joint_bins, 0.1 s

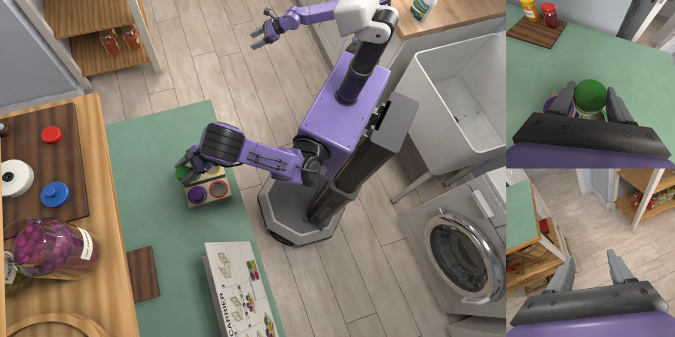R joints 47 87 112 112 82 24 -16, 547 -333 910, 68 40 -62, 51 -86 0, 60. L joints 142 25 7 133 35 75 133, 455 379 929, 46 62 -63, 81 -59 1, 56. Torso joints 753. Base. Camera 41 633 2039, 16 -34 -93, -87 -49 3

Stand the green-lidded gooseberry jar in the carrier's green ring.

128 128 128 128 128 128 128 162 119 124 133 124 128 131 130 130 128 128 128 128
